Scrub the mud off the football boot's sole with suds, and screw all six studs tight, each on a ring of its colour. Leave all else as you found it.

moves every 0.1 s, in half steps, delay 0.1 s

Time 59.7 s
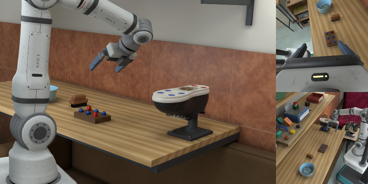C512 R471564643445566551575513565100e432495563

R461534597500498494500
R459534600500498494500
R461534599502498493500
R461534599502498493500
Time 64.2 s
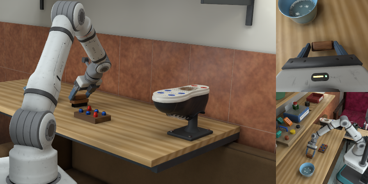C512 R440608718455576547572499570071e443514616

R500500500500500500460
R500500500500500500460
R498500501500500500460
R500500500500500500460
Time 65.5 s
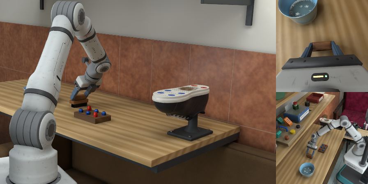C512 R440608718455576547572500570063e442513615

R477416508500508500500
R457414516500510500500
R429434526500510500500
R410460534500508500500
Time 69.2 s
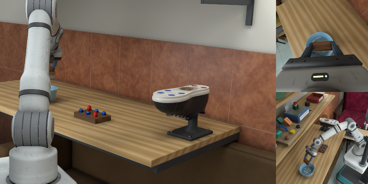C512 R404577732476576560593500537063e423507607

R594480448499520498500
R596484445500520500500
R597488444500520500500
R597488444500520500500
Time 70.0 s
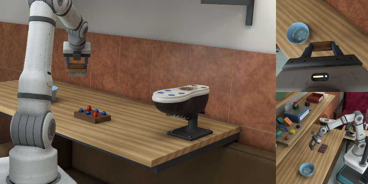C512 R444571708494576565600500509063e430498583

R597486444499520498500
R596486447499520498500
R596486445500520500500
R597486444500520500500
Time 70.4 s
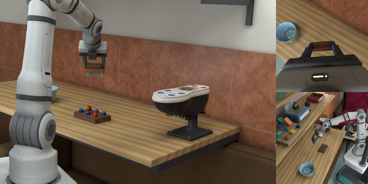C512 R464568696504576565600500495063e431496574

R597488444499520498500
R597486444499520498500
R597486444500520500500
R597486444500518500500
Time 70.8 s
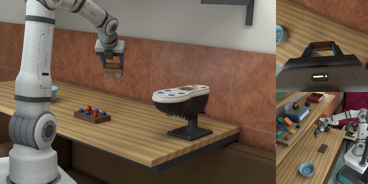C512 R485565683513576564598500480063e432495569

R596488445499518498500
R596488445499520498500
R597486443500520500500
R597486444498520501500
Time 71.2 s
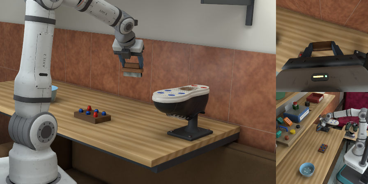C512 R505563671521576561594500467063e433495567

R597486444499520498500
R596486445499520498500
R597488443500520500500
R597490443500520500500
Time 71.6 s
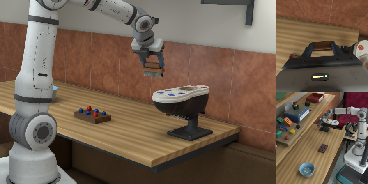C512 R525560659530576557589500454063e437496568

R597494443499520498500
R597498443499520498500
R597504444500520500500
R594508446500520500500
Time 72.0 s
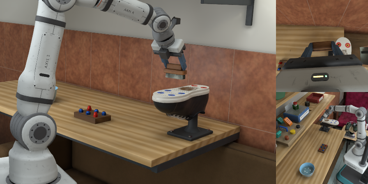C512 R545559646538576552581500442063e444497570

R579508453499516498500
R561506463499512498500
R539504477500508500500
R521502487500506500500
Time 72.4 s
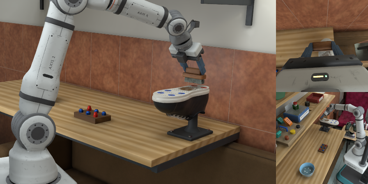C512 R559561638542576549576500435063e451499571

R507500496
hold
R500500500
hold
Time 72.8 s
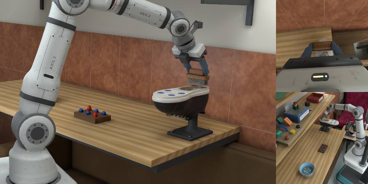C512 R560561637543576548575499434063e451499571

hold
R500508500
R500522500
R496526495
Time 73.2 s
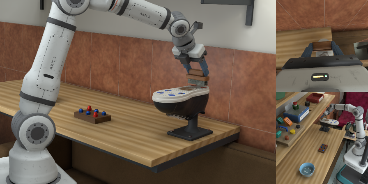C512 R560563637543576548575499434063e452499571

R489518485
R475514468
R462512456
R453510446
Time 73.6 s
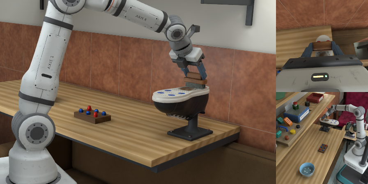C512 R555564632544575549575499433063e446497568

R449510443
R458508449
R468508462
hold
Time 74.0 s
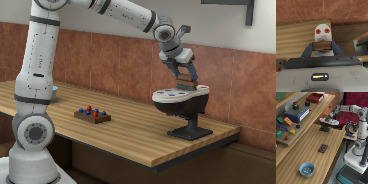C512 R546564622544576549575499433063e436495563

R501508504
R521508527
R539508546
R548508556
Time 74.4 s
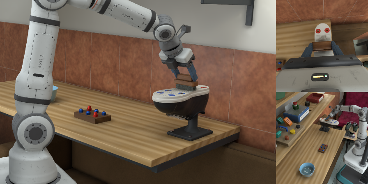C512 R550564626543576548575499434063e441496565

R549508560
R543508553
R532506540
hold
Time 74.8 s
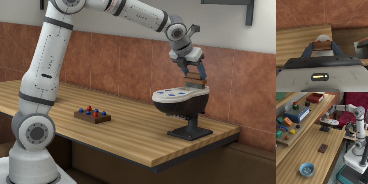C512 R558564636543576548575499434063e450499570

R497506497
R479506475
R462506456
R455506446
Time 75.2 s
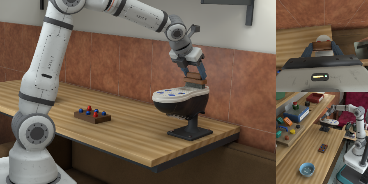C512 R555564632544576548575499434063e446497568

R451506442
R458508449
R467508463
hold
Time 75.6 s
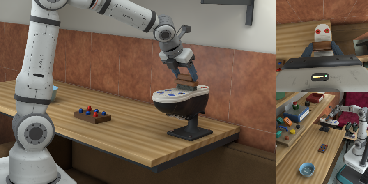C512 R546564622544576549575499433063e436495563

R504508505
R521508527
R539508546
R548508556
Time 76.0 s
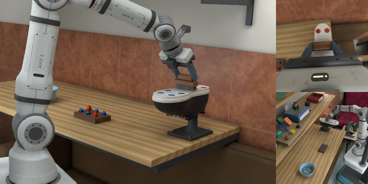C512 R550564626543576548575499434063e441496565

R549508560
R543508553
R532508540
hold
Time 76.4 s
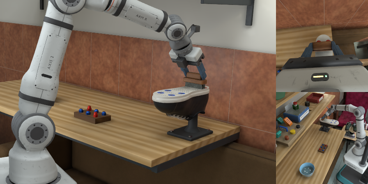C512 R558564636543576548575499434063e450499570

R497508497
R479508473
R458508451
R445508436
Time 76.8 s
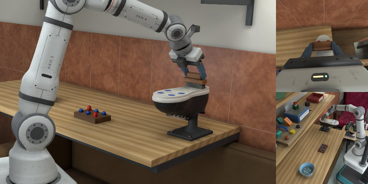C512 R555564631544576549575499434063e446497568

R439508430
R442508433
R452508444
R468508462
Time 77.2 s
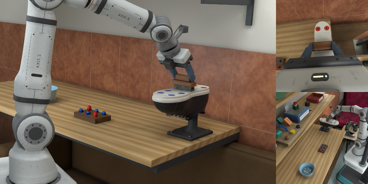C512 R543564618544576549575499434063e433495561

R485508482
hold
hold
R501508502
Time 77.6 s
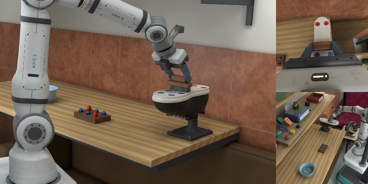C512 R541564616544576548575499433063e430495561

R508508510
R516508518
R523508524
R520508523
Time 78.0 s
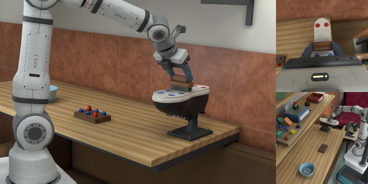C512 R544564619543576548575499434063e434495562

R504506505
R484506484
R473506469
R473506471
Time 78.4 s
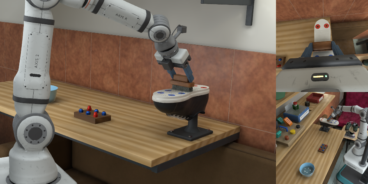C512 R542564617544576548575499434063e431495561

R494508494
R516508518
R530508532
R525508532
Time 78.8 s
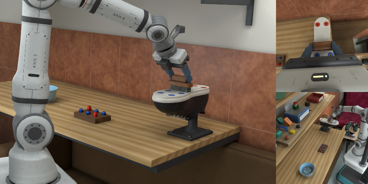C512 R544564618544576548575499434063e433495562

R505508509
R486506484
R470506466
R466506461
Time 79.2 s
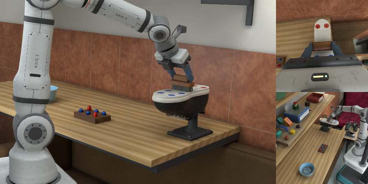C512 R542564617544576548575499434063e431495561

R467506465
R473506471
R484506482
hold
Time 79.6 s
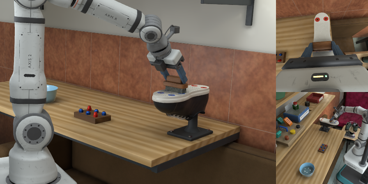C512 R536564611544576548575499434063e425495559

hold
hold
R492484509500492500500
R480464521500482500500
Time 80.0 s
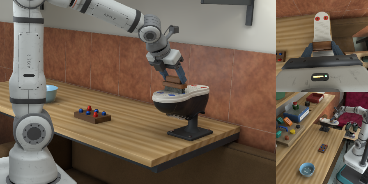C512 R536564611543576549576499435063e424495559

R456464546500476500500
R435482570500472500500
R425498584500470500500
R425504584500470500500
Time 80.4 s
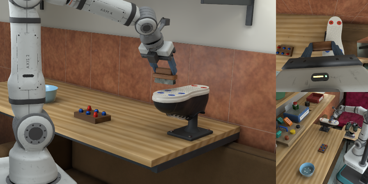C512 R524559625533576556587499451063e421495557

R425510584500472500500
R425516584502472499500
R426522582503470501500
R426528582501470502500
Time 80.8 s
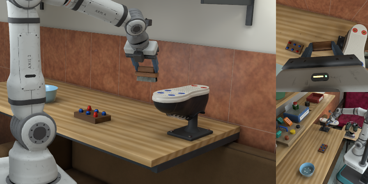C512 R509562642521576561595498470063e422495556

R426530582501472502500
R425530580500472500500
R427528579500470500500
R427530579501470502500
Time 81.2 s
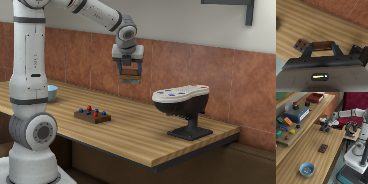C512 R493568659507577564600498490063e426495560

R428530581503472501500
R427530579503472501500
R427530579500472500500
R427530579500472500500
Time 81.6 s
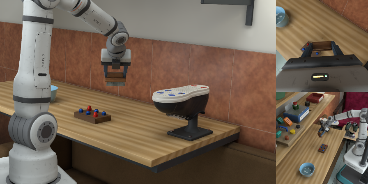C512 R479575676494577564599499511063e432495568

R425530580501470502500
R427530579501470502500
R429530578502472499500
R427530579502472499500
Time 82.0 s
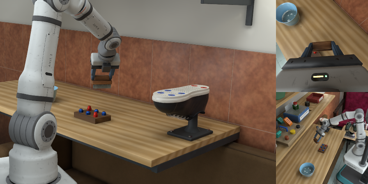C512 R463581693481577561595499531063e437498581

R427530577501472502500
R429530578501472502500
R428530576501472502500
R430536574502470499500
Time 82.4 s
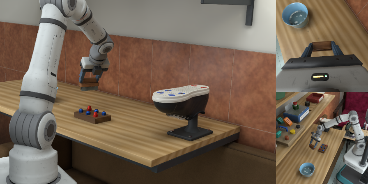C512 R448587710468577556587499550063e439503597

R445558556502468499500
R463578535501470502500
R484580516501476502500
R495566504500484500500
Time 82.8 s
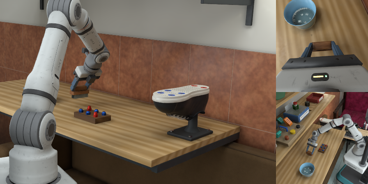C512 R440602718457576548574499567063e441512612

R499542498500492500500
R499522498
R500510500
hold
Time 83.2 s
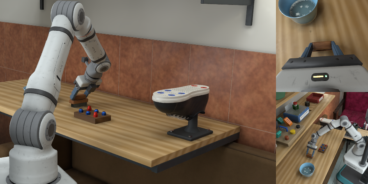C512 R440608718455576547572499570063e443514616

R502502499
hold
hold
hold
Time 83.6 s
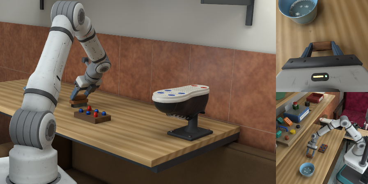C512 R440608718455576547572499570063e443514616

R500502500500500500522
R499502498499498498500
R501494496501490496500
R504486492501480491500
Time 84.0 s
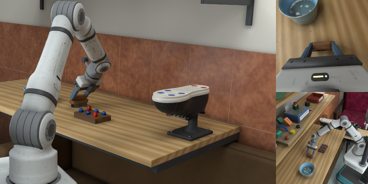C512 R440608718455577545569498572072e443514616

R508474491504472486500
R507470489504468486500
R508472485503466484500
R509478482501464485460
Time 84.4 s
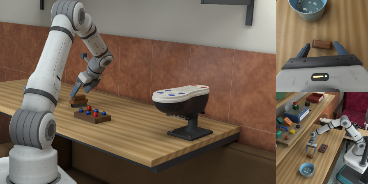C512 R441603715454580537551490585085e443513615

R510480478501464485460
R511486475503466484460
R510488472504466486460
R510492467504466486462
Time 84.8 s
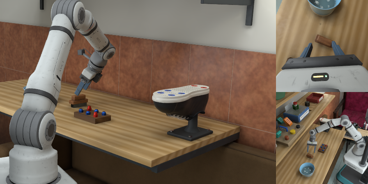C512 R443599710455585527527484595058e443513613

R512496466503464484500
R511496465501464485500
R511498465501466485500
R513498464503466484500
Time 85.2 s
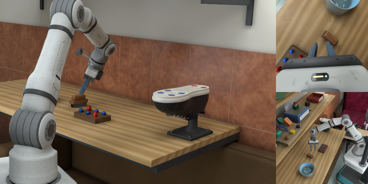C512 R446598703459589517500481598029e443511611

R513498464503466484500
R512496466501466485500
R512496466501464485500
R512496466503464484500
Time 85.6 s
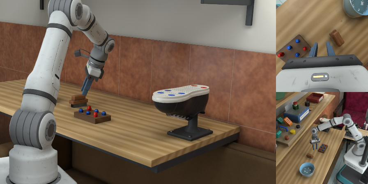C512 R448598695466594509472481594029e441509608

R514496466503466484500
R514498466501466485500
R514498466501466485500
R513498468503466484500
